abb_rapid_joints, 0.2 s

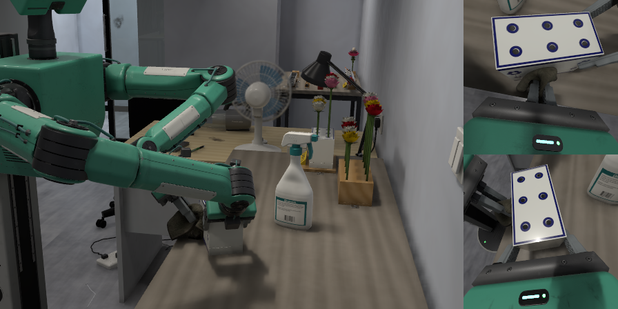R joints 92 38 -111 84 -38 62 -91, 599 -112 77, -30 64 -71, 90 43 1, 86. L joints 93 4 -110 114 -128 91 124, 493 -58 63, 60 9 -79, 14 -99 -1, 9. Torso joints 585. Base. Camera 931 -1322 630, -24 93 -29, 97 26 1
T_ROB_R: MoveAbsJ [91.9,37.6,-110.7,84.1,-38.3,62.1,-90.6], vmax, fine, tool0;
T_ROB_R: g_MoveTo 85.5;
T_ROB_L: MoveAbsJ [92.6,3.7,-110.4,114.1,-128.3,91.0,124.4], vmax, fine, tool0;
T_ROB_L: g_MoveTo 8.8;
Set_torso [585.1];
Set_base [0.0,0.0,0.0];

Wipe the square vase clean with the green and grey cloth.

T_ROB_R: MoveAbsJ [91.7,37.8,-110.7,84.4,-38.6,61.4,-90.8], vmax, fine, tool0;
T_ROB_R: g_MoveTo 78.8;
T_ROB_L: MoveAbsJ [91.9,5.1,-112.3,116.3,-130.0,91.2,126.2], vmax, fine, tool0;
T_ROB_L: g_MoveTo 4.5;
Set_torso [587.5];
Set_base [-0.1,0.2,0.0];
